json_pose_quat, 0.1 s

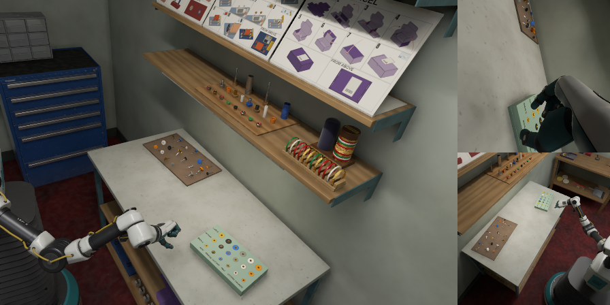R 658 -452 122, 48 -14 -86, 55 81 18, 22, tips 15 21 124, 15 73 126, 6 43 74, -10 40 66, -21 39 60. Base. Camera 332 -1288 1189, 44 70 -57, 89 -45 13
{"arm": {"position": [0.658, -0.452, 0.122], "rotation": [0.260, 0.305, 0.916, 0.011], "gripper": 0.022, "thumb": [0.015, 0.021, 0.124], "index": [0.015, 0.073, 0.126], "middle": [0.006, 0.043, 0.074], "ring": [-0.010, 0.040, 0.066], "little": [-0.021, 0.039, 0.060]}, "base": [0.000, 0.000, 0.000]}

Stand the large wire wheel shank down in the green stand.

{"arm": {"position": [0.689, -0.395, 0.108], "rotation": [0.257, 0.235, 0.937, 0.008], "index": [0.015, 0.073, 0.125], "middle": [0.006, 0.044, 0.074]}}
